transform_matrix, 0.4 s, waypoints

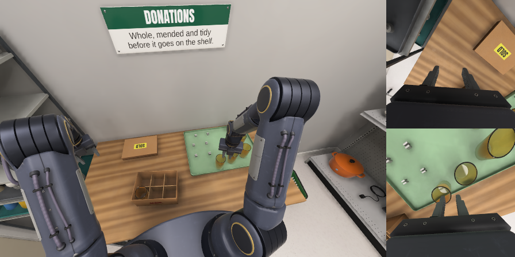R 401 -309 126, 1 1 -100, -46 -89 -2, 26. L 535 370 192, 0 0 -100, 45 -89 0, 57. Base. Head -15 47. Camera 50 -21 799, 65 -18 -74, -26 -96 0
right matrix: 0.886 -0.463 0.012 0.401 -0.463 -0.886 0.012 -0.309 0.005 -0.016 -1.000 0.126; gripper: 0.026
left matrix: 0.892 0.452 0.002 0.535 0.452 -0.892 -0.002 0.370 0.001 0.003 -1.000 0.192; gripper: 0.057
base: 0.000 0.000 0.000
head: -0.266 0.825

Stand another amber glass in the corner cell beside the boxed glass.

right matrix: 0.886 -0.463 0.012 0.401 -0.463 -0.886 0.012 -0.308 0.005 -0.016 -1.000 0.086
left matrix: 0.892 0.452 0.002 0.534 0.452 -0.892 -0.003 0.370 0.001 0.003 -1.000 0.192
